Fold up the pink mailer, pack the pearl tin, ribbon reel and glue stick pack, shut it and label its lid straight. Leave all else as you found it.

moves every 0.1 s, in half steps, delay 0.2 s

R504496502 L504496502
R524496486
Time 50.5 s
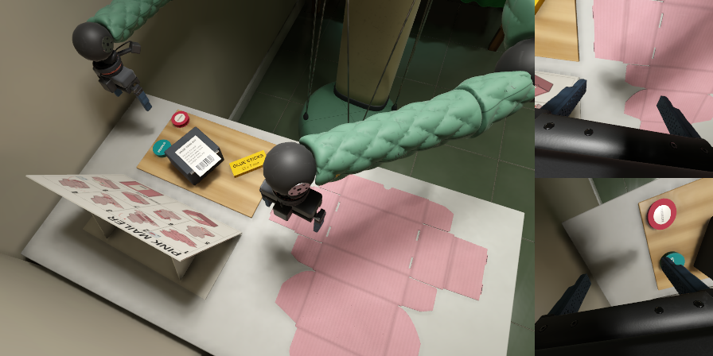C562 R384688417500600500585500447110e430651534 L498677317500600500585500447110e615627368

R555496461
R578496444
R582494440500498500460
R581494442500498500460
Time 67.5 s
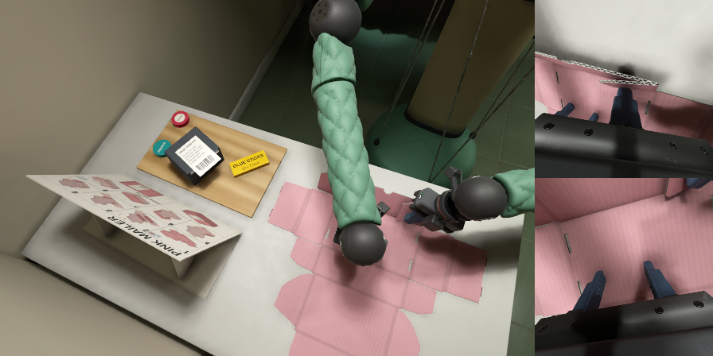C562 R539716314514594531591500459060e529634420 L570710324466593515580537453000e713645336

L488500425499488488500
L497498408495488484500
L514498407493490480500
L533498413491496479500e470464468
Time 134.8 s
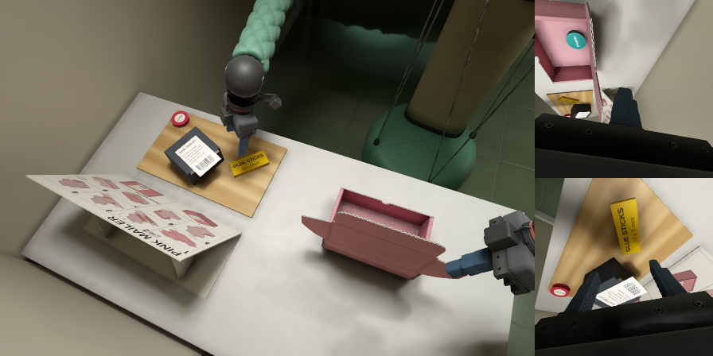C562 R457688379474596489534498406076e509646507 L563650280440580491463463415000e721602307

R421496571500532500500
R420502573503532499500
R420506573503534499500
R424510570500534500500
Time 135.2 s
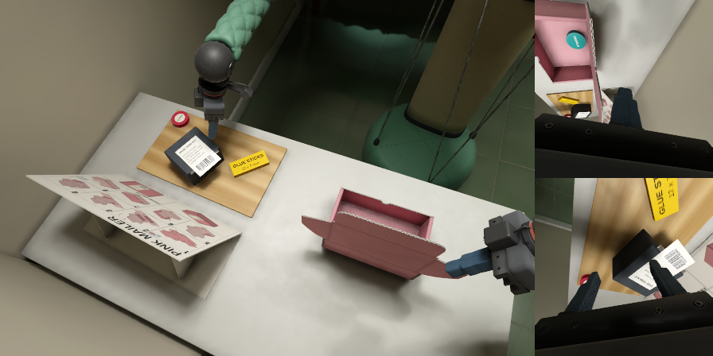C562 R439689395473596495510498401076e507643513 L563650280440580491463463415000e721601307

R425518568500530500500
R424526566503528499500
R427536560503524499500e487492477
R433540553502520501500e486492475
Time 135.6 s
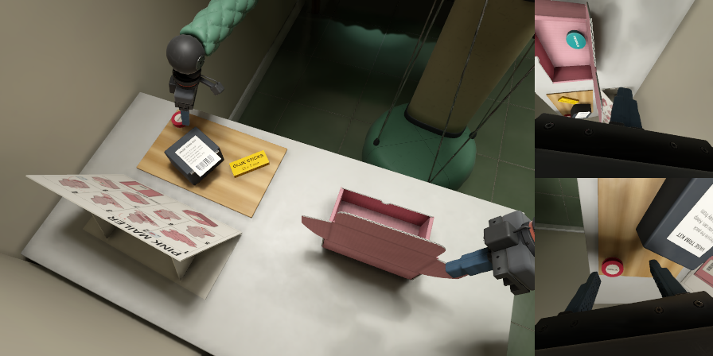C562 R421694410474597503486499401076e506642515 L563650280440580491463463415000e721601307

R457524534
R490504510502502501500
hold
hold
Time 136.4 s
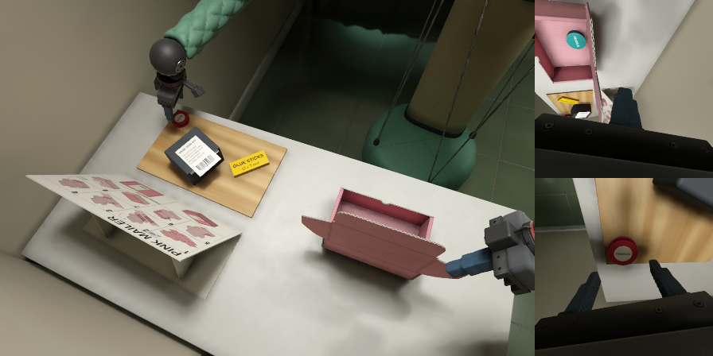C562 R411700417474596506477500403076e504641514 L563650280440580491463463415000e721601307

R505496498
hold
hold
hold
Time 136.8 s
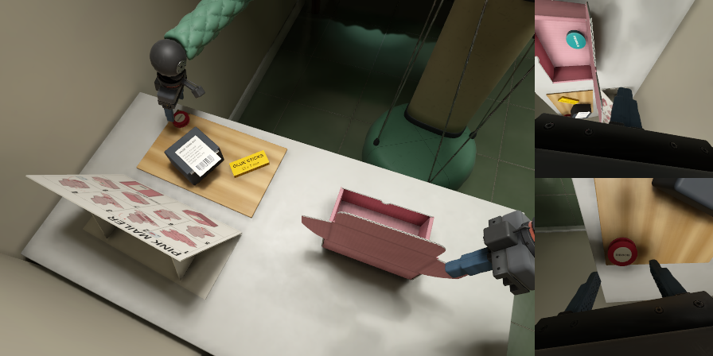C562 R412700417474596506477500403076e504641514 L562650280440580491463463415000e721601307

R500542500500500500493
R496584498
R499572497
R501536498
R504510502499500502500
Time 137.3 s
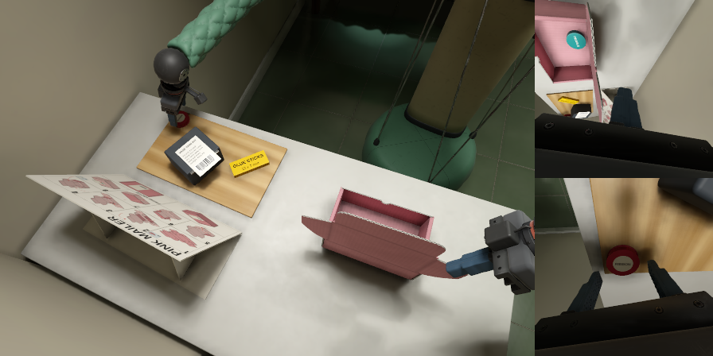C562 R411712416475597506477501403069e507644509 L563650280440580491463463415000e721602307

hold
R504496502
hold
R502496501500500500484
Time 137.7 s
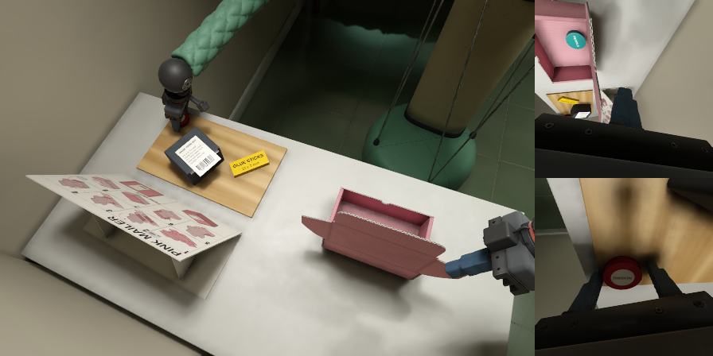C562 R411715416474596506478500403069e507644509 L563650280440580491463463415000e721601307

hold
hold
hold
R504496502500500500497
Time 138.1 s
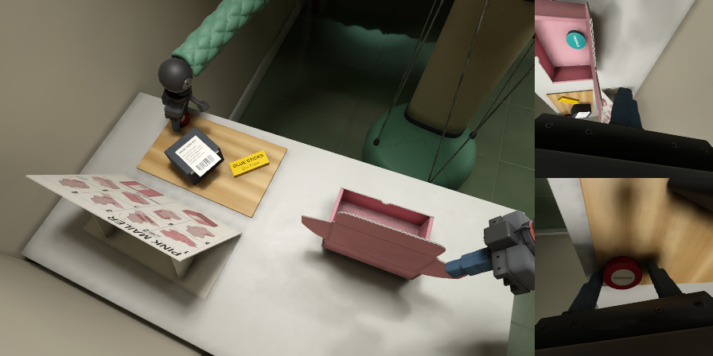C562 R411715416474596506478500403057e507644509 L562650280440580491463463415000e721601307

hold
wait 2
R503484499
R510472499499498502500
R543468496497486501500
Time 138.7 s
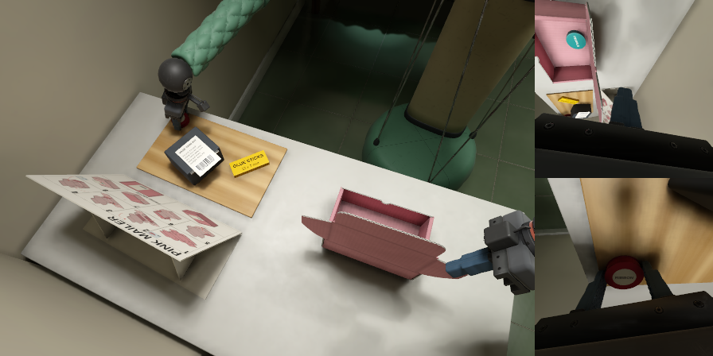C562 R411714416475597506478500403055e507644509 L563650280440580491463463415000e721601307

R581470489495472502500
R599476481496466503500e517506545
R601482473497466501500e512504529
R601482464497466501500e511506517
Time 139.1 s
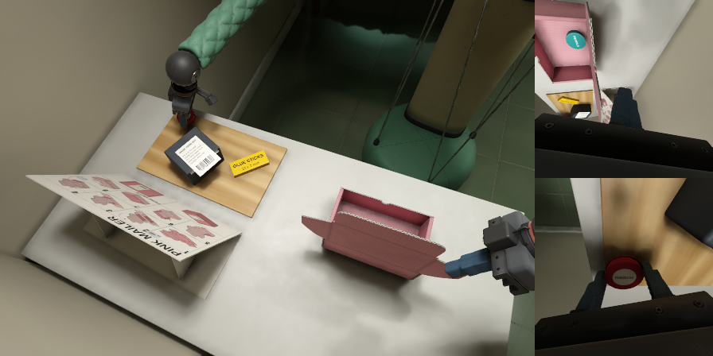C562 R422709415473596500491497400055e510645521 L562650280440580491463463415000e721601307

R600484458499466502500e510508507
R595484454500468500500e507508495
R593482450500468500500
R592480447500468500500
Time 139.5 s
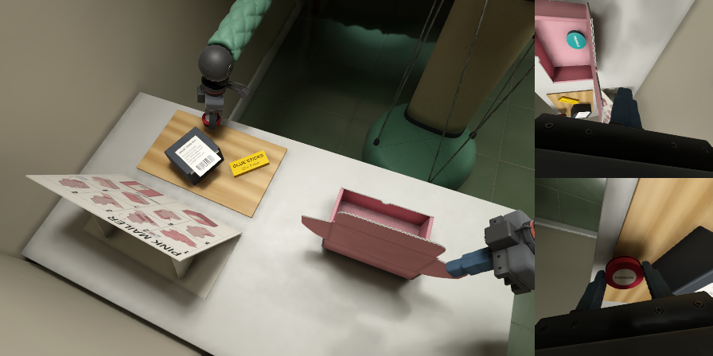C562 R444705406473596492517497402055e512646526 L563650280440580491463463415000e721602307

R593480446500470500500
R588478443499472502500
R585478439499472502500
R584478436500472500500
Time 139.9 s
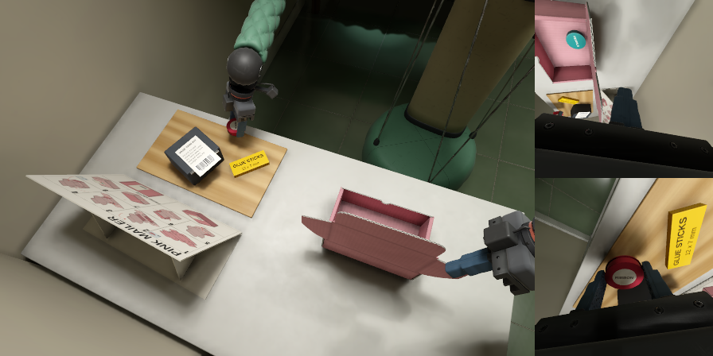C562 R464702395475596486540497408055e514647524 L562650280440580491463463415000e721602307

R584478436500472500500
R583478435500474500500e499512443
R582480433500476500500e500512436
R579480434502476501500
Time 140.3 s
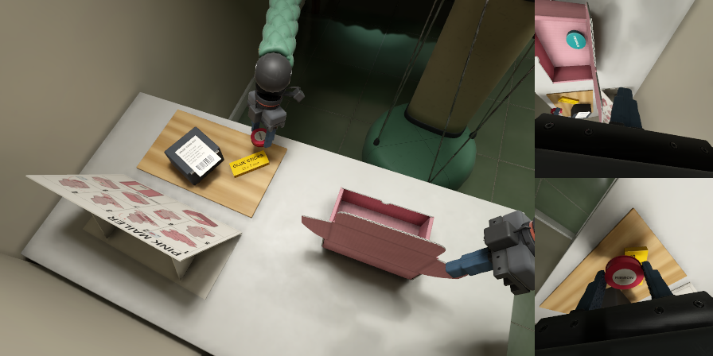C562 R482698380477596481558498419055e514650515 L563650280440580491463463415000e720602307

R580480432502476501500
R578482431500478500500
R578482431500480500500
R578484431500480500500
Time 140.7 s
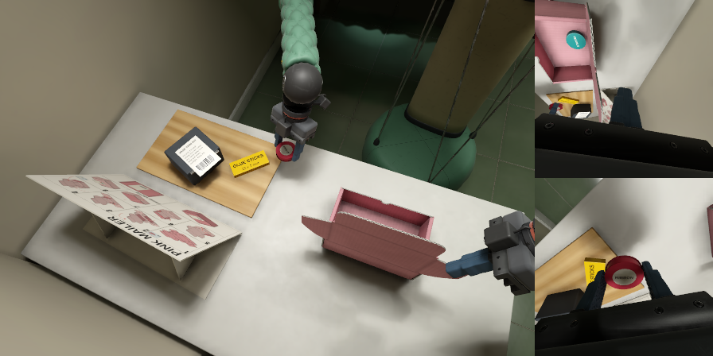C562 R500694365481596478572499431055e516653502 L563650280440580491463463415000e721602307

R578486431500482500500
R577488433500482500500
R580488432501482498500
R580490432501484498500
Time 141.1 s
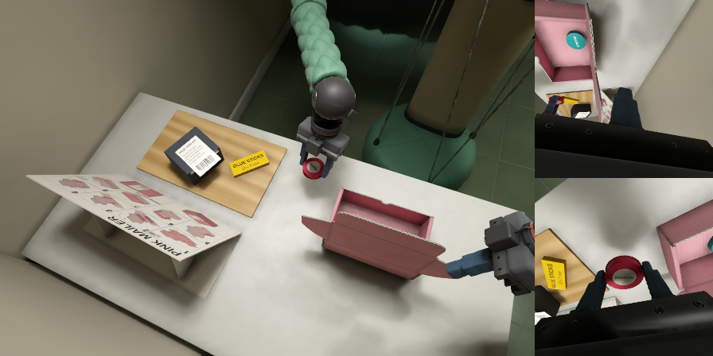C562 R517691350484596476581499442055e521656487 L563650279440580491463463415000e721602307

R579492434500486500500e525504416
R583496435500488500500e529502416
R582498437500488500500
R584502441502488501500
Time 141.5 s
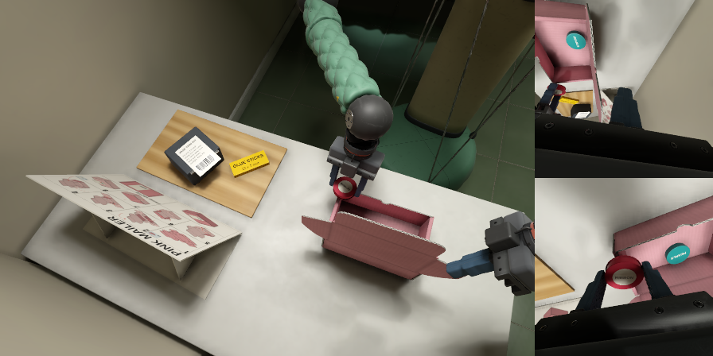C562 R535690334487596475588500452055e527658470 L563650279440580491463463415000e721601307

R582504444503492499500
R583508447501494498500
R580510452500494500500
R551506473500496500500
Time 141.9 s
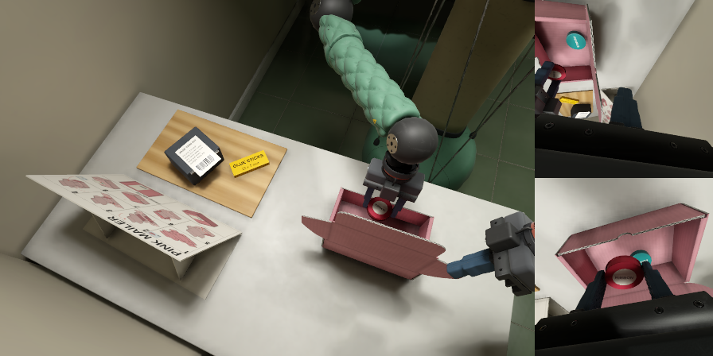C562 R553691321489596476591500458055e536659455 L563650279440580491463463415000e721601307

R517500493
hold
hold
hold
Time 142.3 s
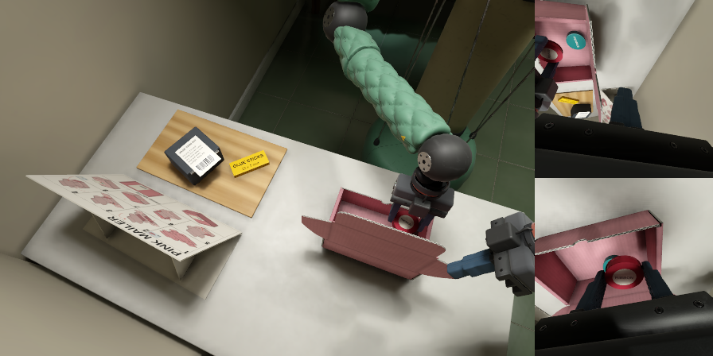C562 R562693315489596476592500461055e540660451 L563650279440580491463463415000e720601307

hold
R501498503
R498498504
hold
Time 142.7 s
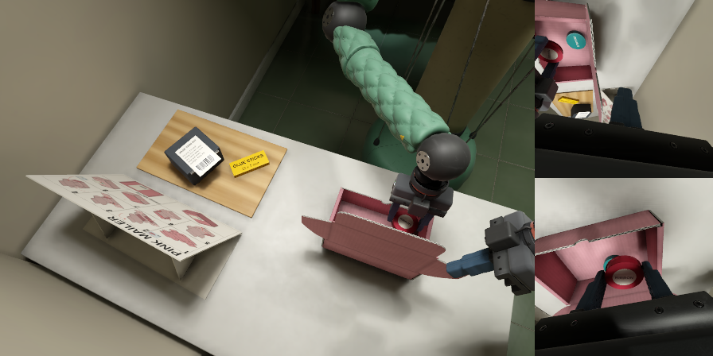C562 R562693315490596476592500461055e540660451 L563650279440580491463463415000e721601307

hold
hold
R500534504
R500572504
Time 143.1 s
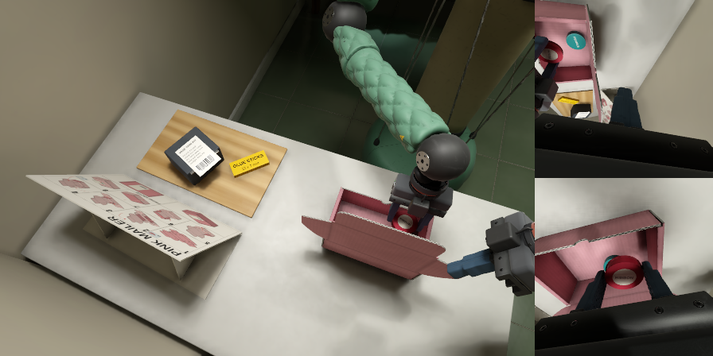C562 R562693315490596476592500461055e540660451 L563650279440580491463463415000e721601307

R501586503e514508499
R499580502
R498558504
R500532504
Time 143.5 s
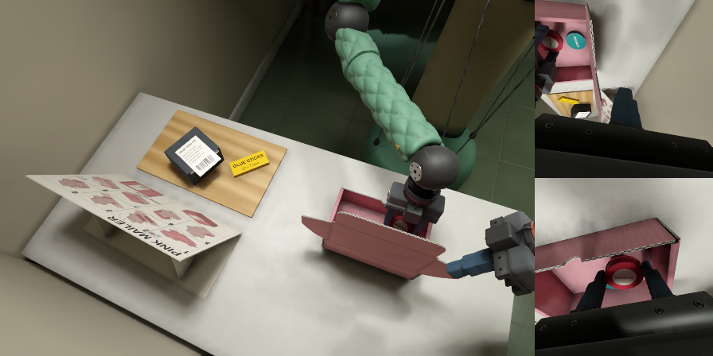C562 R562709316490597476592500461055e543662453 L563650279440580491463463415000e721602307

R499512502
R501502503500500500509
hold
hold
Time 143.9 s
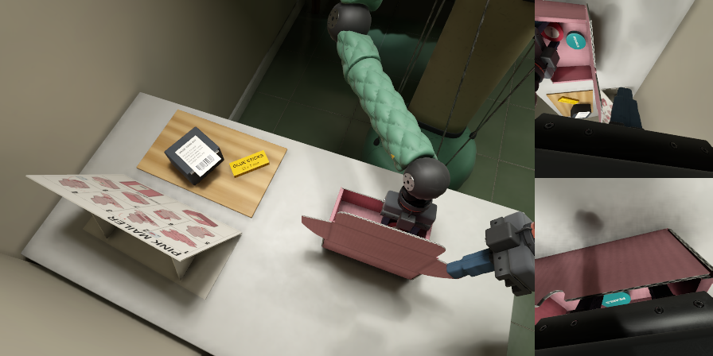C562 R562716316490596476592500461055e544663454 L563650279440580491463463415000e721601307

R498496504
hold
hold
hold
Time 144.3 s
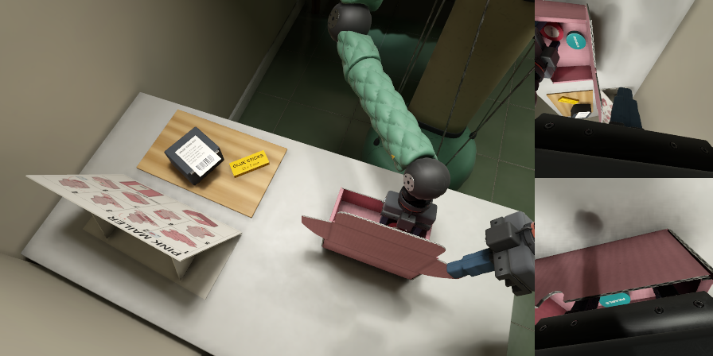C562 R562716316490596476592500461064e544663454 L563650279440580491463463415000e721602307

R499456502
R499414502
R500398500
R494406506500502500503
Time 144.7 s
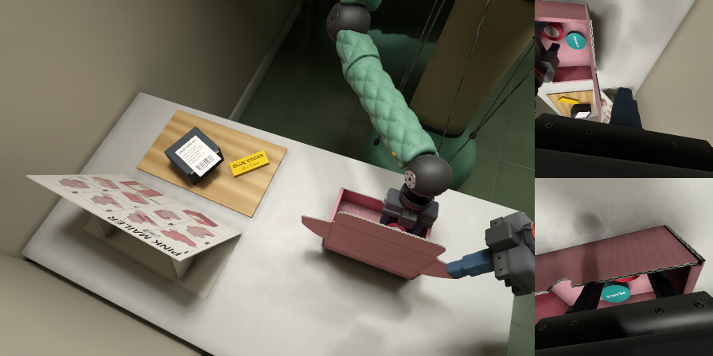C562 R562707316490596476592500461064e542662453 L563650279440580491463463415000e721601307

R465434522500508500500e471484498
R435466540500512500500
R418484551501514498500
R412492553501512498500
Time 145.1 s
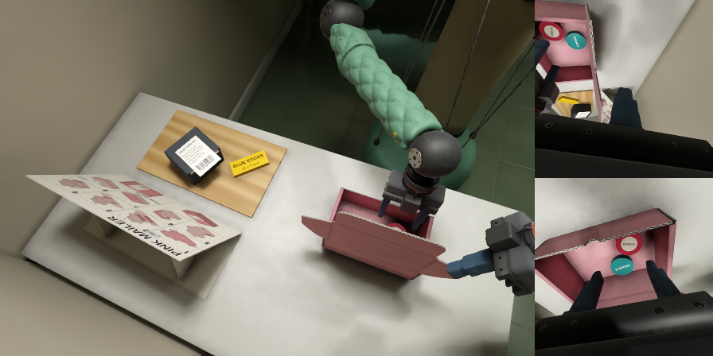C562 R554692320488596476590500456067e536659456 L563650279440580491463463415000e720602307

R413496551500512500500
R412496553500512500500
R417498553500514500500
R415498552501514503500
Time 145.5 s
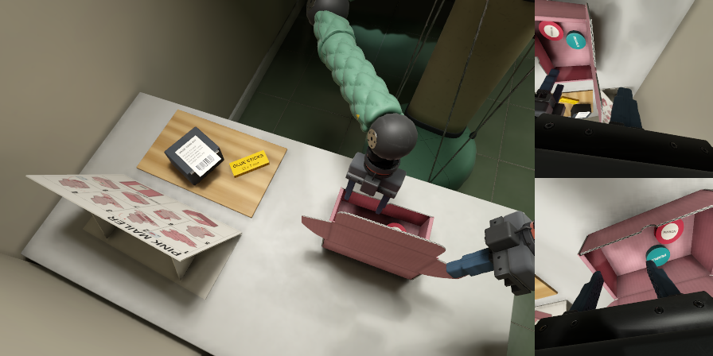C562 R535692331487597478585499448067e528658468 L563650279440580491463463415000e721601307

R415500552501516503500e469486536
R413502556500520500500e471486537
R416504555500522500500
R413504556500526500500
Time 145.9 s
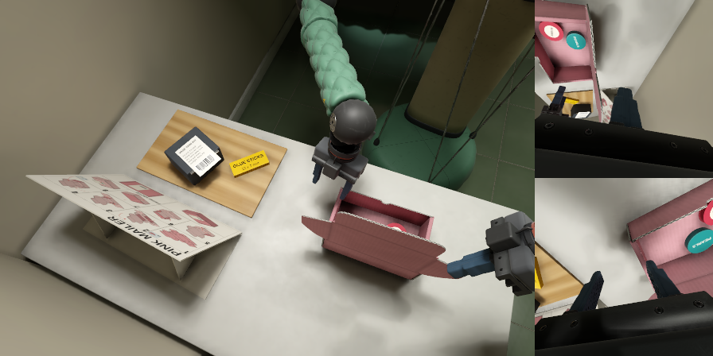C562 R517692342484597480578500437067e522656479 L563650279440580491463463415000e721601307

R416506555500528500500
R416508555500530500500
R416510555499530502500
R419512554499530502500
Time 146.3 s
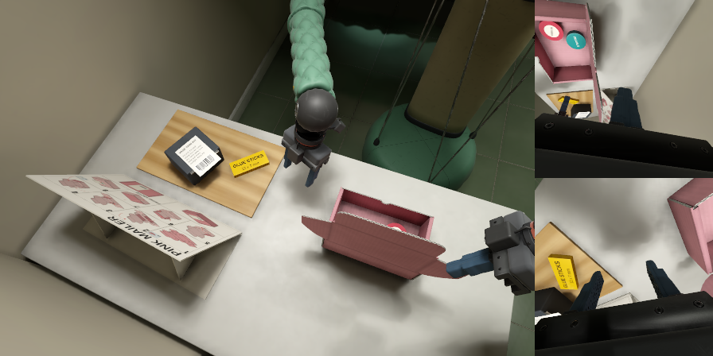C562 R497694354480597484563500422067e519655488 L563650280440580491463463415000e721601307

R419512554500528500500
R418512556500526500500e484488517
R416510555499524502500
R423508550499520502500
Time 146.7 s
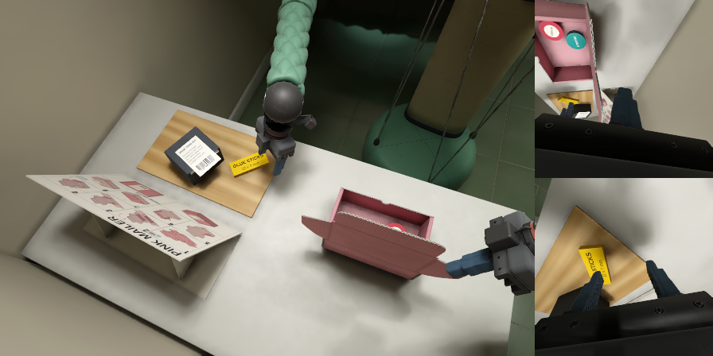C562 R479697365477597488545500410067e517653496 L563650280440580491463463415000e721601307

R453504532
R490498510502502501500
hold
hold
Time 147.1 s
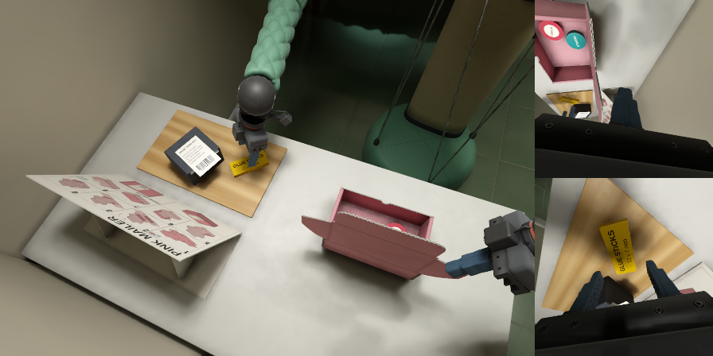C562 R468699372476596490536500407067e515652500 L563650280440580491463463415000e721601307

hold
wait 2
R503498499
hold
hold
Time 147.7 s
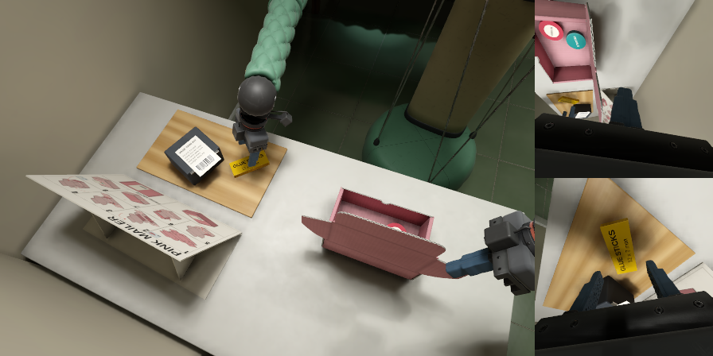C562 R468699372475596491536500407067e515652500 L563650280440580491463463415000e721601307

hold
R502520501500500500492
R501546503
R501556503
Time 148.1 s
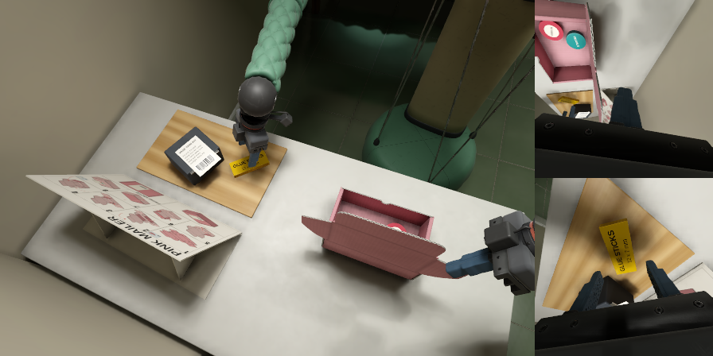C562 R468701372475596491536500407067e515652499 L563650280440580491463463415000e721601307

R500552500
R500540500
R501526503
R502510501
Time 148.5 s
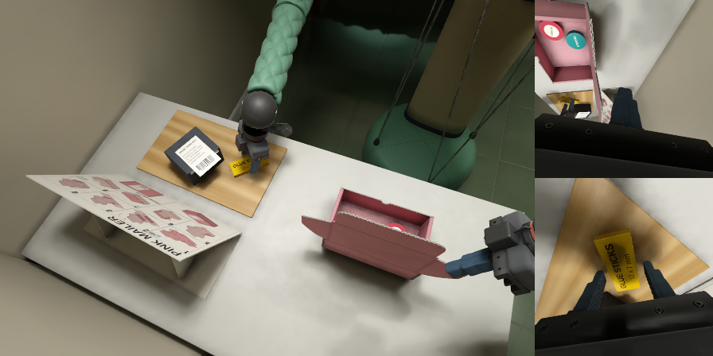C562 R468713372475597491536501407059e518655498 L563650280440580491463463415000e721601307

hold
hold
R501496503500500500484
hold
hold
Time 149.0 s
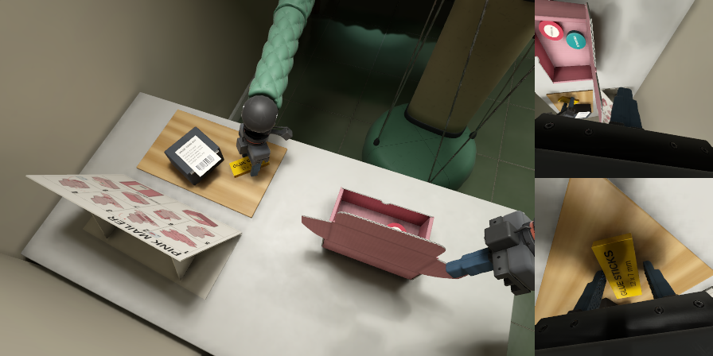C562 R468714372475596491536501407059e519655498 L563650280440580491463463415000e721601307

hold
hold
R502496501498500499497
hold
hold
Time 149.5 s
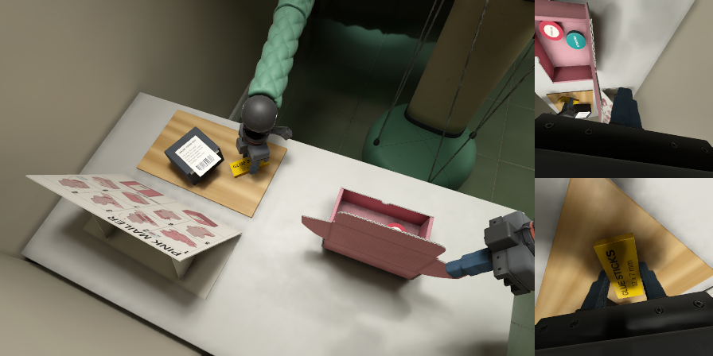C562 R467714372476597491536500407045e519655498 L563650280440580491463463415000e721601307

R502486501
R506472497
R530462478500490500500
R559458454499480497500e495496463
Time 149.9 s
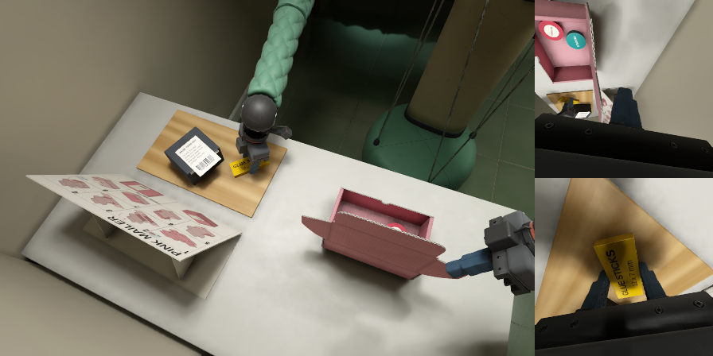C562 R468713372476597490536500407045e519655498 L563650280440580491463463415000e721601307

R576464443499476497500
R581470439499476497500
R582472437499476497500
R578468440498476499500
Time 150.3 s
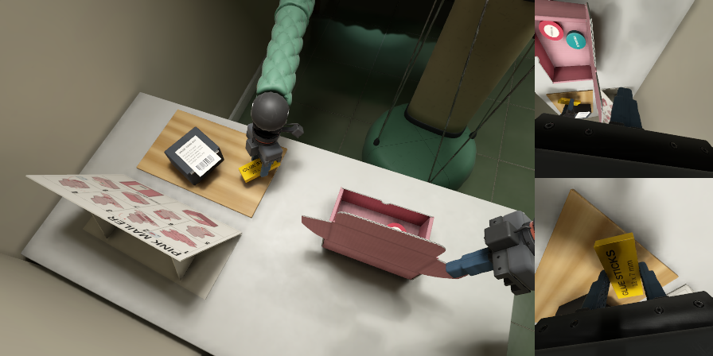C562 R481706362479597487549499413045e519655492 L563650280440580491463463415000e721601307

R577466441498472499500
R577464441500470500500
R576464443500468500500
R578462440497466501500e499490438
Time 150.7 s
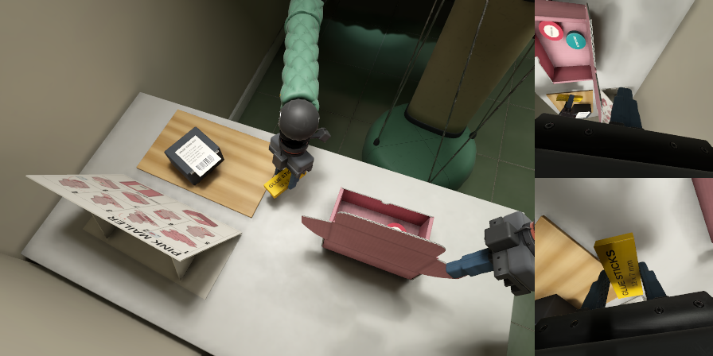C562 R497699348483597482566498425045e521656483 L563650279440580491463463415000e721601307

R575470441499468502500
R578476440499470502500
R581486439499474502500
R581494439499476502500
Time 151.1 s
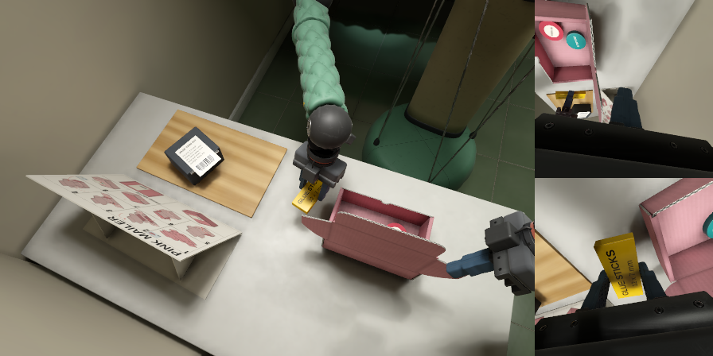C562 R515693335486597478582499443045e522654471 L563650279440580491463463415000e721601307

R578502440499480502500
R575506445500482500500
R548504467500490500500
R514498491
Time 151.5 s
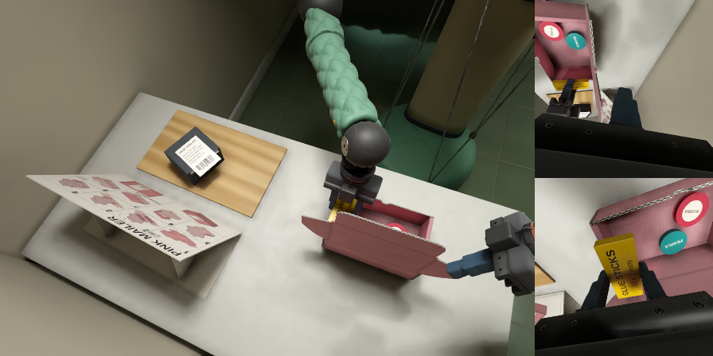C562 R532693321489596476591500458045e528655458 L563650279440580491463463415000e721601307

hold
hold
hold
hold
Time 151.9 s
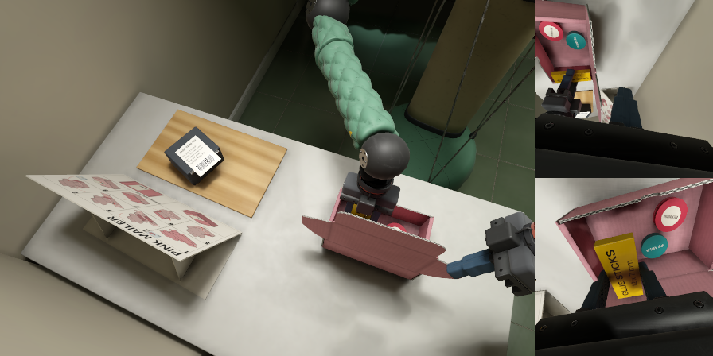C562 R536693318490596476592500461045e529655457 L563650279440580491463463415000e721601307

R499498502
R498498504
hold
hold
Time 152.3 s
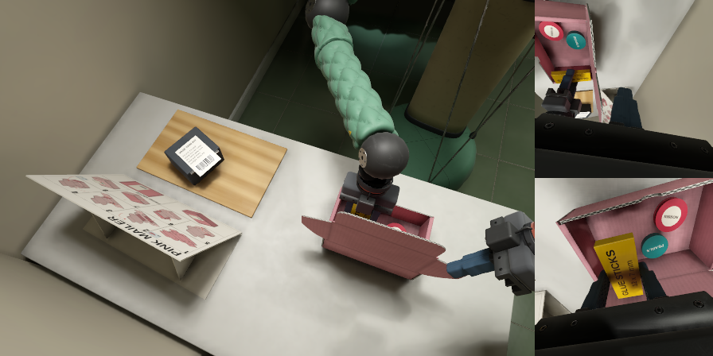C562 R536693318490596476592500461045e529655457 L563650279440580491463463415000e721601307

hold
R499534502
R499572502
R501586503
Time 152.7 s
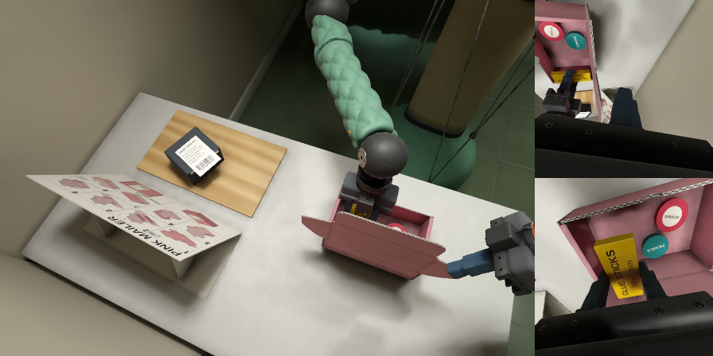C562 R536696318490596476592500460045e530656457 L563650279440580491463463415000e721601307

R499578502e516508491
R500558504
R500532504
R501512503
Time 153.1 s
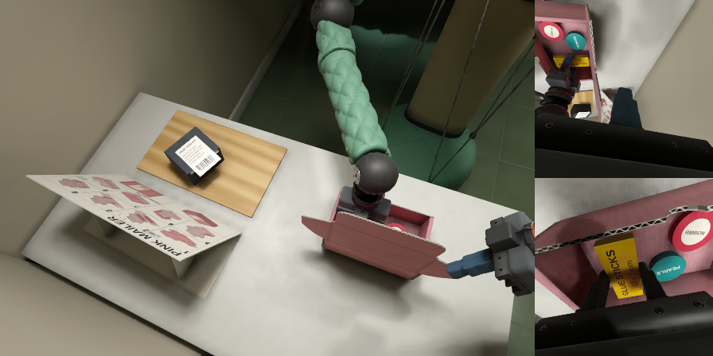C562 R536714318490597476592500460045e533658458 L563650279440580491463463415000e721602307

R499500502500500500509
hold
R501496503
hold
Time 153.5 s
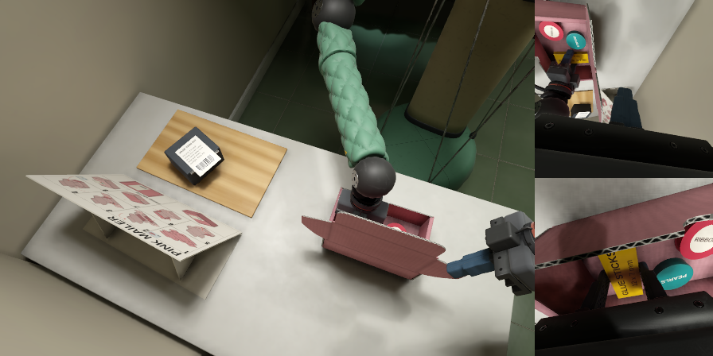C562 R536716318490597476592500460054e533659458 L563650279440580491463463415000e721601307

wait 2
R499456502 L499496506
R499416502 L501496507
R498402504 L501496507
R500406504500496500500
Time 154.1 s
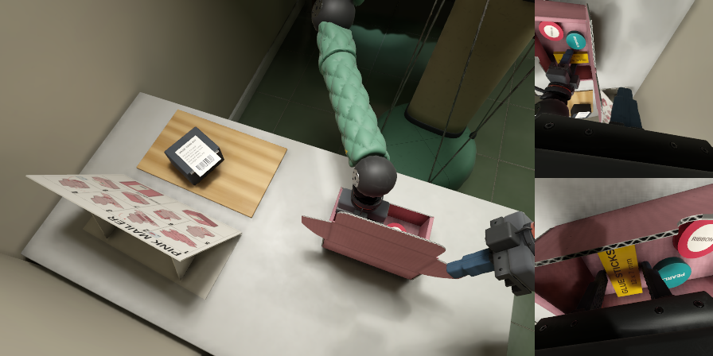C562 R536709318490596476592500460054e532657458 L563650280440580491463463415000e721602307

R498430504496484500500
R494454506492470498500
R489460508491464495500
R484452509489464494476e457472513
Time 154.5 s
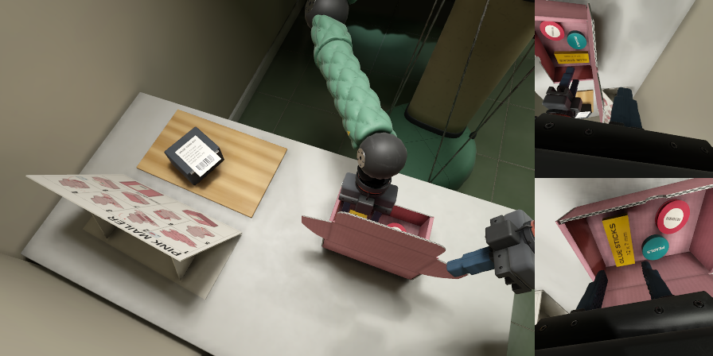C562 R536692318492596473595499468054e526654459 L563650280440580491463463415000e721602307

R483444511488464496500
R477438513490462497500
R475436512491462495500
R473438508491464495500
